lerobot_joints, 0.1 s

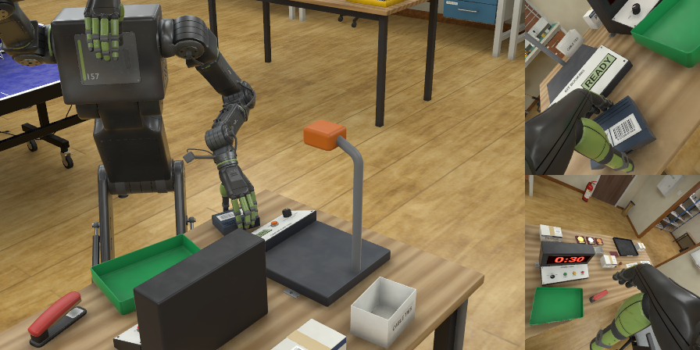R joints 125 2 -76 82 -94 103 -100, 418 85 1310, 0 0 -100, 100 0 0, 96, tips 15 -12 123, 21 106 124, 4 106 125, -13 107 122, -28 104 102. L joints -37 24 3 130 -4 -62 44, 273 320 776, 2 -1 -100, -90 -43 -1, 93, tips 15 6 125, 21 -100 126, 4 -102 126, -12 -103 122, -28 -100 105. Torso joints 467. Camera 1976 364 1748, -90 2 -45, 4 100 -4
{"right_j1.pos": 125.0, "right_j2.pos": 1.7, "right_j3.pos": -76.1, "right_j4.pos": 82.2, "right_j5.pos": -93.9, "right_j6.pos": 103.5, "right_j7.pos": -100.1, "right_grip.pos": 100, "right_thumb_x.pos": 14.9, "right_thumb_y.pos": -12.0, "right_thumb_z.pos": 123.1, "right_index_x.pos": 21.1, "right_index_y.pos": 105.6, "right_index_z.pos": 124.2, "right_middle_x.pos": 3.9, "right_middle_y.pos": 106.3, "right_middle_z.pos": 125.3, "right_ring_x.pos": -12.6, "right_ring_y.pos": 106.7, "right_ring_z.pos": 121.6, "right_little_x.pos": -28.2, "right_little_y.pos": 104.3, "right_little_z.pos": 102.2, "left_j1.pos": -37.1, "left_j2.pos": 23.7, "left_j3.pos": 3.1, "left_j4.pos": 130.4, "left_j5.pos": -4.1, "left_j6.pos": -62.2, "left_j7.pos": 44.4, "left_grip.pos": 96, "left_thumb_x.pos": 15.1, "left_thumb_y.pos": 6.5, "left_thumb_z.pos": 124.6, "left_index_x.pos": 21.1, "left_index_y.pos": -100.3, "left_index_z.pos": 126.0, "left_middle_x.pos": 4.1, "left_middle_y.pos": -101.9, "left_middle_z.pos": 125.8, "left_ring_x.pos": -12.5, "left_ring_y.pos": -102.8, "left_ring_z.pos": 121.6, "left_little_x.pos": -27.7, "left_little_y.pos": -99.6, "left_little_z.pos": 104.9, "t1.pos": 466.7}

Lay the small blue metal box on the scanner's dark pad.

{"right_j1.pos": 125.0, "right_j2.pos": 1.6, "right_j3.pos": -76.1, "right_j4.pos": 82.2, "right_j5.pos": -93.9, "right_j6.pos": 103.5, "right_j7.pos": -100.1, "right_grip.pos": 100, "right_thumb_x.pos": 14.9, "right_thumb_y.pos": -12.0, "right_thumb_z.pos": 123.1, "right_index_x.pos": 21.1, "right_index_y.pos": 105.6, "right_index_z.pos": 124.3, "right_middle_x.pos": 3.9, "right_middle_y.pos": 106.3, "right_middle_z.pos": 125.3, "right_ring_x.pos": -12.6, "right_ring_y.pos": 106.7, "right_ring_z.pos": 121.6, "right_little_x.pos": -28.2, "right_little_y.pos": 104.3, "right_little_z.pos": 102.2, "left_j1.pos": -37.1, "left_j2.pos": 23.4, "left_j3.pos": 2.9, "left_j4.pos": 130.0, "left_j5.pos": -4.4, "left_j6.pos": -61.8, "left_j7.pos": 44.4, "left_grip.pos": 99, "left_thumb_x.pos": 15.2, "left_thumb_y.pos": 8.3, "left_thumb_z.pos": 124.1, "left_index_x.pos": 21.1, "left_index_y.pos": -102.5, "left_index_z.pos": 125.6, "left_middle_x.pos": 4.0, "left_middle_y.pos": -102.2, "left_middle_z.pos": 125.8, "left_ring_x.pos": -12.6, "left_ring_y.pos": -102.9, "left_ring_z.pos": 121.6, "left_little_x.pos": -28.1, "left_little_y.pos": -101.4, "left_little_z.pos": 104.2, "t1.pos": 466.7}
